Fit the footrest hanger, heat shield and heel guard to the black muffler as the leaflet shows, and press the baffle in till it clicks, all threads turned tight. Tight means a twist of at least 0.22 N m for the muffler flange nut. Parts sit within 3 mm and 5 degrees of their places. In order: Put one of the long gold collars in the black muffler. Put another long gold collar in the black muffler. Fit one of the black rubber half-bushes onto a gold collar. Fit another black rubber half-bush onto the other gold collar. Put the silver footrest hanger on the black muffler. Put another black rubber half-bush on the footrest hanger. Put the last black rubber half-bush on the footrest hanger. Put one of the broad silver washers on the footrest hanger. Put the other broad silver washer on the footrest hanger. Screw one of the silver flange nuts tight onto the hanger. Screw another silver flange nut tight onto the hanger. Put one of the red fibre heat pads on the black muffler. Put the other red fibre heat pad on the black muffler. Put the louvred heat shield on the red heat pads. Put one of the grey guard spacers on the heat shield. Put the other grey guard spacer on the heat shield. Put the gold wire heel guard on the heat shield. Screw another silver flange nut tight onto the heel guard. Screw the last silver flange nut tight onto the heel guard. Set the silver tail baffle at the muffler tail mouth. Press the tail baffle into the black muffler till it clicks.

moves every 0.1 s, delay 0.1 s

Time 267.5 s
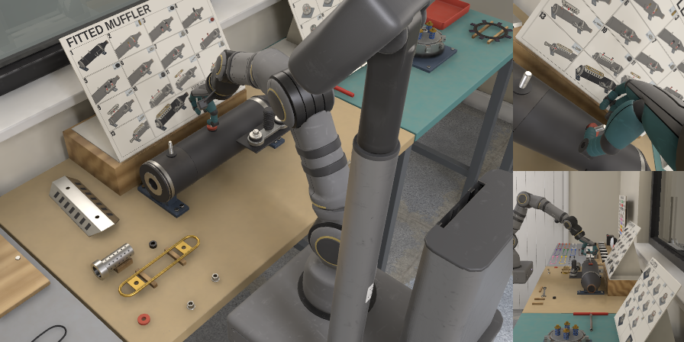C541 R469712536500600501439499579021t514516591i514562591m506536562e517636452

R469499444
R469500444499500500500
R470500444
R469500444
R469500444
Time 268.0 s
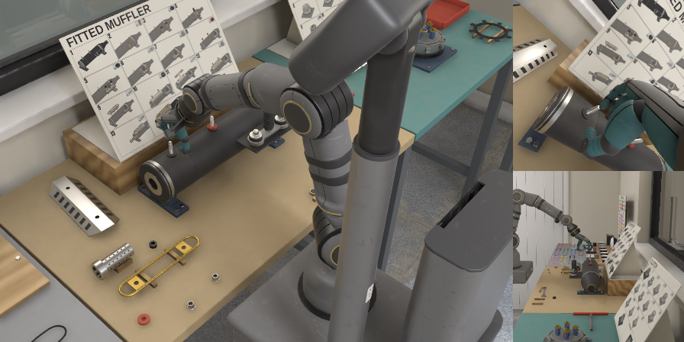C541 R455711511500600501439499579021t514516591i514562591m506536562e522633441

R470501443
R473503442
R478508442
R483514441e497501485
R490520442
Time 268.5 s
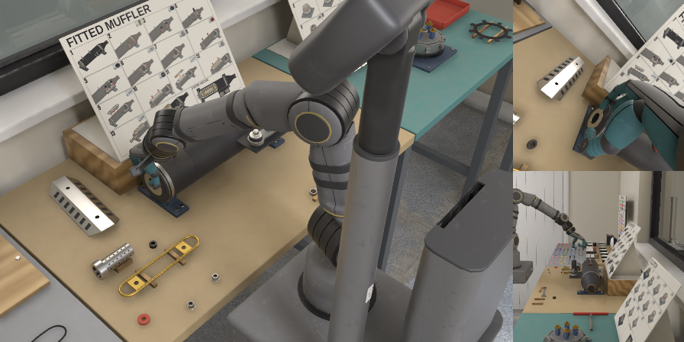C541 R442713485500600501439499579021t514516591i514562591m506536562e524632435

R496525443
R502529445
R505532446
R507534446
R508534447
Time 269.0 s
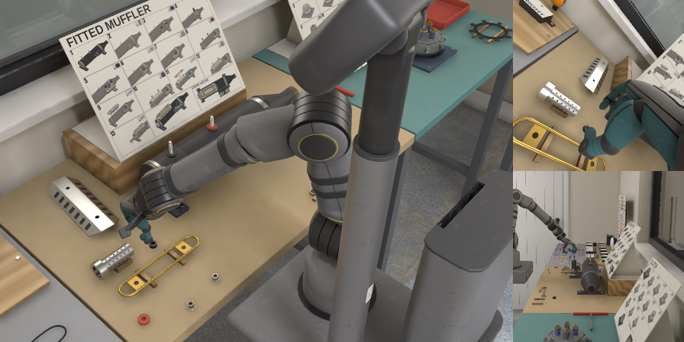C541 R441726459500600501439499579021t514516591i514562591m506536562e522633427

R508534447
R507533448
R507531452
R506526460
R504518472
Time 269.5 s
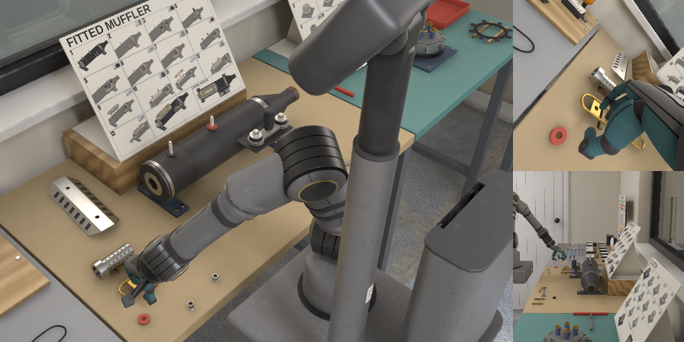C541 R444741435500600501439499580021t514516591i514562591m506536562e518638412

R502509486
hold
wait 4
R500499502
hold
R500499502
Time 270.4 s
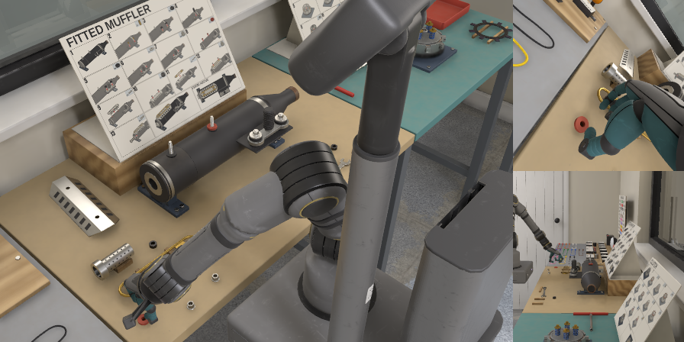C541 R445744430500600500439500580021t514516591i514562591m506536562e517640407

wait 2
R501509501
R501519501
R501524501
R500521501
R500513501
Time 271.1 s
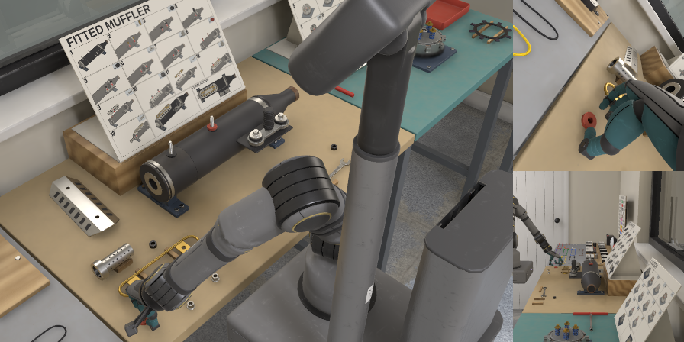C541 R445751430500600500439500580021t514516591i514562591m506536562e514644403

hold
hold
Rt500503500i500498501
Rt500506500i500496501
Ri500495501
Ri500495500
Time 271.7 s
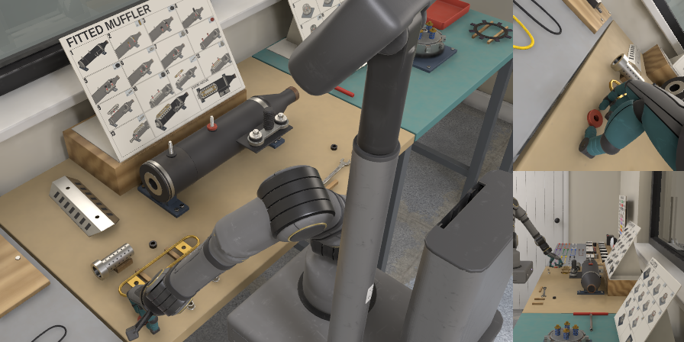C541 R445753430500600500439500580018t514518591i514561591m506536562e513646401

Ri501495500
Rt500501500i501495500
Ri500497500
Rt500500499i500499499
Rt500503498i500497498m500500498
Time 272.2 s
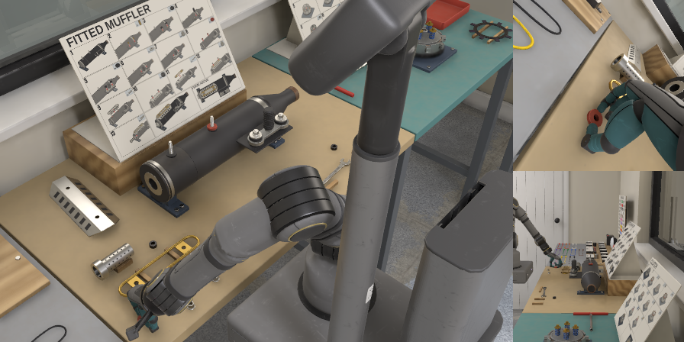C541 R445753430500600500439500580012t514521591i515554592m506536562e513646401

Rt501505498i501495498m500500497
hold
Rt501505498i501494498m500500497
Rt500506498i501493498m500500497
hold
Rm500500497
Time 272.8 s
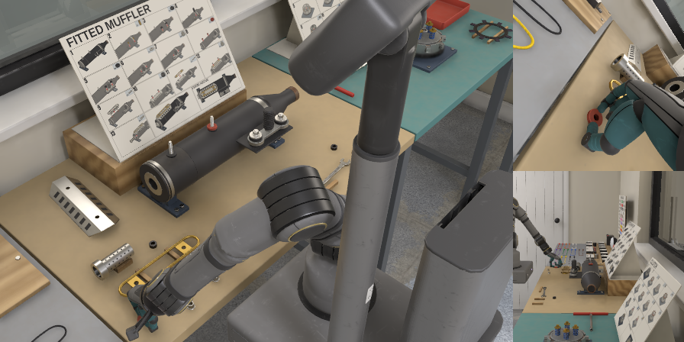C541 R445753430500600500439500580010t515523590i515554591m506537558e513646401

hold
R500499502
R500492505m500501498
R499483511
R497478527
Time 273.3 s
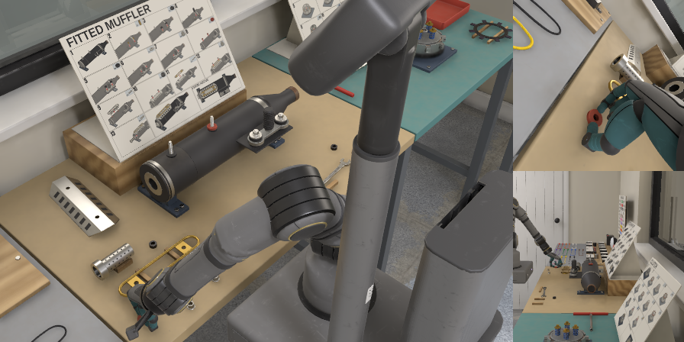C541 R445752430500600500439500580010t514523591i515554592m506537554e513645401

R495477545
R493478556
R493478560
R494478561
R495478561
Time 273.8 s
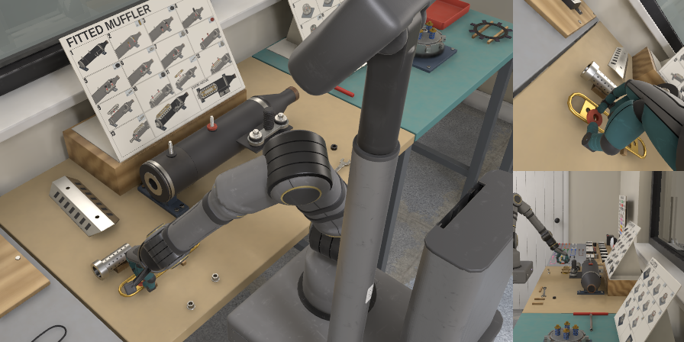C541 R443742448500600500439500579011t514523591i515554592m506538553e513639413

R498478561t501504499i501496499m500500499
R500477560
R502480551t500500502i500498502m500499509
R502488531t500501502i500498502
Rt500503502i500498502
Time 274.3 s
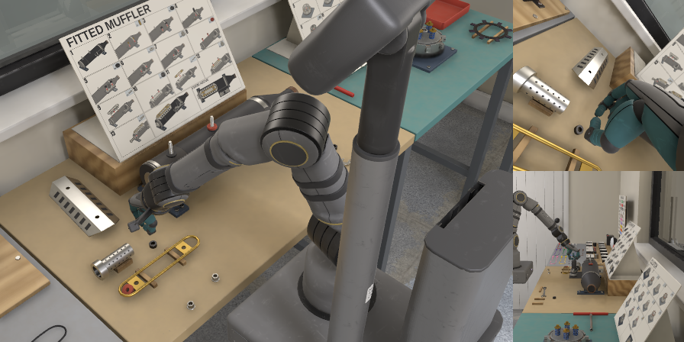C541 R442732475500600500439500579000t515530589i516546590m506537554e514635428

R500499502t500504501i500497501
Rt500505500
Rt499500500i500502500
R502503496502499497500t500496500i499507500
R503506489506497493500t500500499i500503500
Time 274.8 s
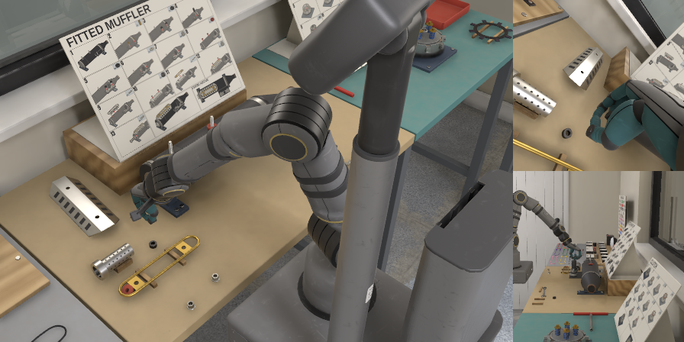C541 R442731478500600500439500579000t515533591i516544592m506536562e514635430

R504510482509495490500t500496500i499505500
R505512479511494488500t500491500i499509499
R506513478512494487500t499486501i498514500
R506513477512494487500t499483501i498517500
R506513477512494487500t498487501i498514500
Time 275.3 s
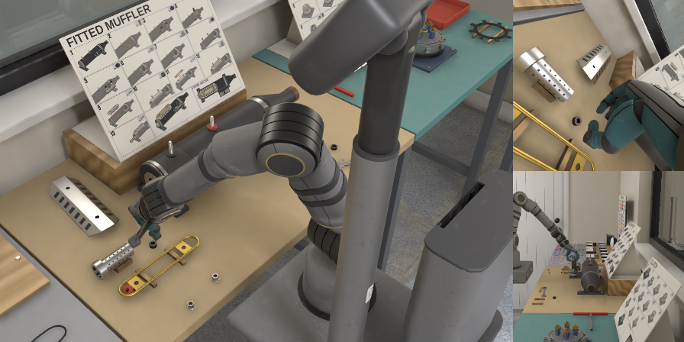C541 R445736471514598514434499575010t514523591i515556592m506537562e511637423

R506513477512494487500t499491499
R505512480511495488500
R504510483509496490500
R503507489506497493500t500499500
hold
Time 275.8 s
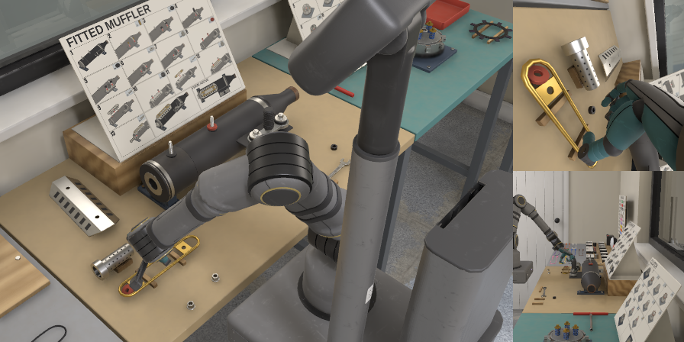C541 R447741461530590533428499569031t513510591i513570592m506537562e507642413

hold
hold
R501510501
R501520501
R500525501
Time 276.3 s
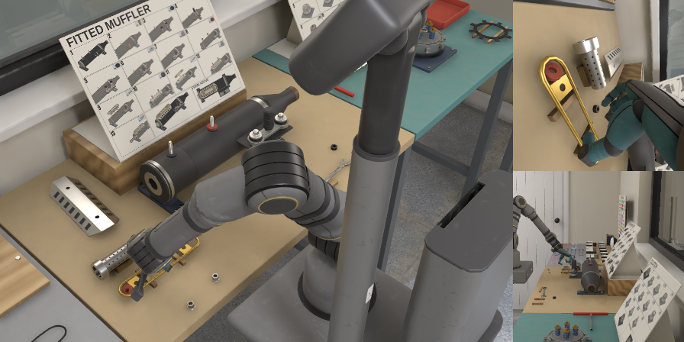C541 R448744460533588536426500568031t513509591i513570592m506537562e506644411

R500522502
R500514501
hold
hold
Rt500503500i500497500
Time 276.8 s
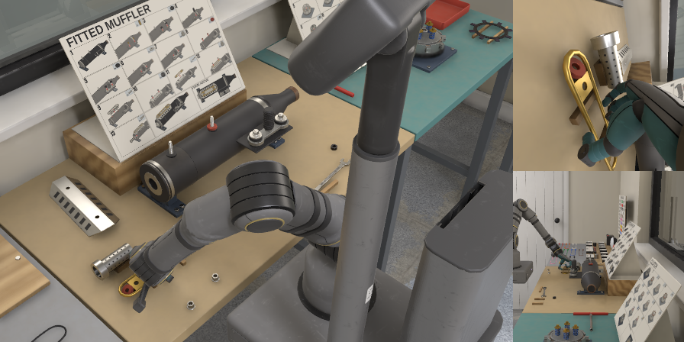C541 R448751460533588535427500568031t513509591i513570592m506537562e501649408

Rt500505500i500495500
hold
Rt501505500i501495500
Rt500499500i500497500
Rt500501499i500498499
Rt500504499i501496498m500500498
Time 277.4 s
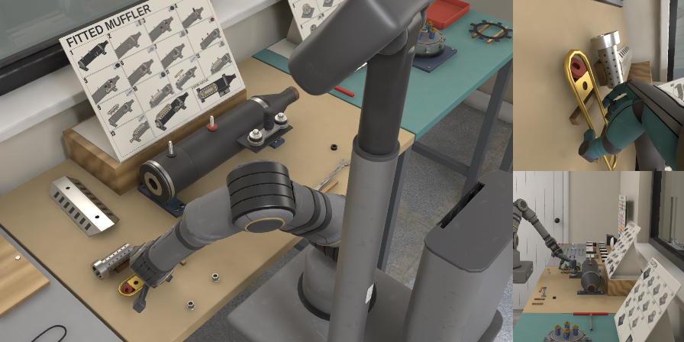C541 R448751460533588535426500568025t513513591i513565592m506537562e501649408

Rt500507499i501494498m500500497
R501499502
R502499503i501494499m500500497
R504499505t501506499
R506499507m500500497
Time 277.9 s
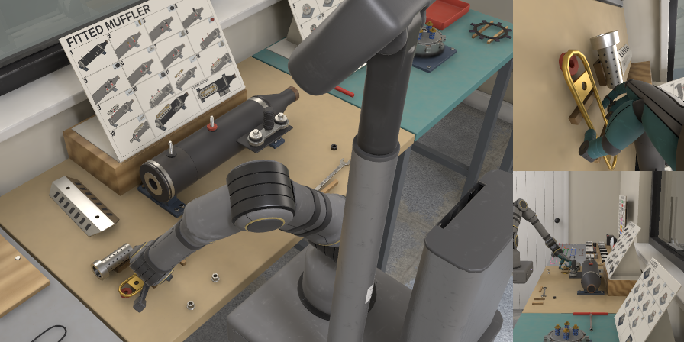C541 R448751460533588535426500568024t513514591i514564591m506537559e501649408

R507500508
R509500510
R510500512m500500498
R511499513
R510500512
